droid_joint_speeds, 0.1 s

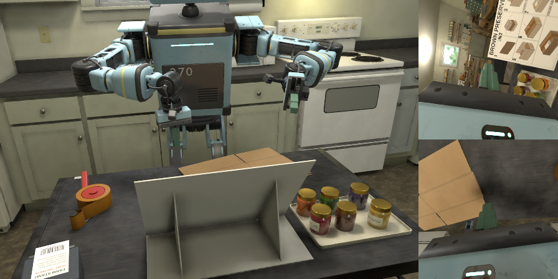R joints 99 25 -89 97 82 -87 57, 469 -77 924, -3 3 -100, 26 -96 -3, 0. L joints 92 64 -82 114 10 -34 -8, 624 273 1078, 93 -26 -25, -27 -3 -96, 0. Torso joints 464. Base. Camera 1488 -23 1362, -92 5 -39, 7 100 -3

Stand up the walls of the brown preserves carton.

[-0.24, -0.24, -0.14, -0.38, -0.31, 0.24, -0.36, 1.00, -0.20, 0.24, -0.06, 0.14, -1.01, 0.84, -0.69, 1.00, 0.000, 0.000, 0.000, 0.00]
